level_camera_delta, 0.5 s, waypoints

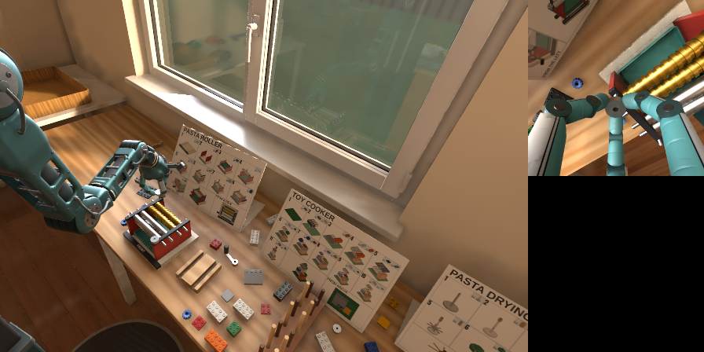R -315 769 774, 0 100 1, -35 1 -94, 20, tips 0 -18 152, 15 9 152, -16 9 152. Base. Camera 918, 6 64 76, 99 -10 0

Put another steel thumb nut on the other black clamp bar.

R500512500500500500485t500509496i488492493m513493494 B500500500
